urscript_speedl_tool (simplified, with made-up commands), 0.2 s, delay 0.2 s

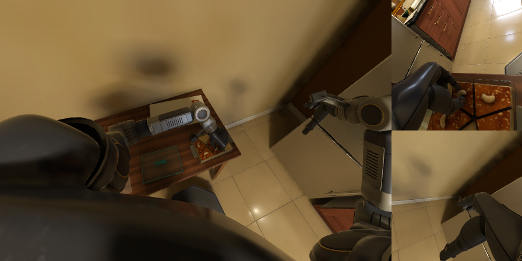R 400 384 274, 3 100 8, 40 -8 91, 96, tips 15 -12 123, 21 106 124, 4 106 125, -13 107 122, -28 104 102. L 106 621 258, -1 100 0, -87 -1 49, 7, tips 16 -32 124, 16 -63 125, 7 -44 66, -10 -42 59, -22 -41 54. Base. Head 20 60. Camera 799, 0 87 50, 100 0 0

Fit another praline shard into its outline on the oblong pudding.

right: speedl(in_tool([0.000, 0.000, 0.000, 0.00, 0.00, 0.00]), a=5)
right: rq_move(0)
right: set_thumb([0.000, 0.000, 0.000])
right: set_index([0.000, 0.000, 0.000])
right: set_middle([0.000, 0.000, 0.000])
right: set_ring([0.000, 0.000, 0.000])
right: set_little([0.000, 0.000, 0.000])
left: speedl(in_tool([-0.001, -0.004, -0.015, 0.00, 0.00, 0.00]), a=5)
left: rq_move(233)
left: set_thumb([0.000, 0.000, 0.000])
left: set_index([-0.005, 0.001, 0.000])
left: set_middle([0.000, 0.000, 0.000])
left: set_ring([0.000, 0.000, 0.005])
left: set_little([0.000, 0.000, 0.005])
set_base([0.000, 0.000, 0.00])
set_head([0.00, 0.00])
